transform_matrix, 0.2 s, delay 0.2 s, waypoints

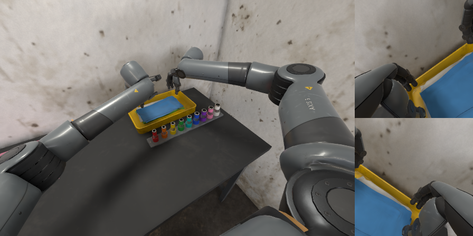R 743 -266 920, 3 7 -100, 99 15 4, 48, tips 17 14 124, 26 79 125, 6 79 124, -15 79 121. L 710 -73 913, 4 -3 -100, -99 -17 -4, 48, tips 17 -15 124, 26 -79 125, 6 -79 125, -15 -79 121. Base. Camera 127 -32 1311, 68 -28 -68, -38 -92 0
right matrix: -0.152 0.988 0.035 0.743 0.987 0.149 0.067 -0.266 0.061 0.045 -0.997 0.920; gripper: 0.048; thumb: 0.017 0.014 0.124; index: 0.026 0.079 0.125; middle: 0.006 0.079 0.124; ring: -0.015 0.079 0.121
left matrix: 0.164 -0.985 0.043 0.710 -0.986 -0.166 -0.030 -0.073 0.036 -0.037 -0.999 0.913; gripper: 0.048; thumb: 0.017 -0.015 0.124; index: 0.026 -0.079 0.125; middle: 0.006 -0.079 0.125; ring: -0.015 -0.079 0.121
base: 0.000 0.000 0.000

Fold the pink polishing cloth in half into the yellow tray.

right matrix: -0.152 0.988 0.035 0.744 0.987 0.149 0.067 -0.264 0.061 0.045 -0.997 0.920; index: 0.027 0.079 0.125; middle: 0.006 0.078 0.124
left matrix: 0.164 -0.985 0.043 0.711 -0.986 -0.166 -0.030 -0.071 0.037 -0.037 -0.999 0.913; thumb: 0.017 -0.014 0.124; index: 0.027 -0.079 0.125; middle: 0.006 -0.080 0.125; ring: -0.015 -0.080 0.121
base: -0.014 -0.001 0.134
